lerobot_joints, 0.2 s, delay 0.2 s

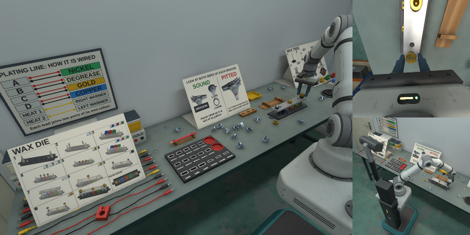R joints 53 42 86 0 51 -146, 429 -489 84, 1 -1 -100, 100 6 0, 35. Torso joints 466. Base. Camera -67 761 670, 72 -44 -53, -57 -82 -9
{"j1.pos": 52.9, "j2.pos": 42.3, "j3.pos": 86.0, "j4.pos": 0.0, "j5.pos": 51.2, "j6.pos": -146.5, "grip.pos": 32, "t1.pos": 466.0, "forward.pos": 0.0, "left.pos": 0.0, "turn_left.pos": 0.0}

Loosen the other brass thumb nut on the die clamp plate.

{"j1.pos": 52.9, "j2.pos": 42.3, "j3.pos": 86.1, "j4.pos": 0.0, "j5.pos": 51.1, "j6.pos": -92.2, "grip.pos": 32, "t1.pos": 466.0, "forward.pos": 0.1, "left.pos": 0.0, "turn_left.pos": 0.0}
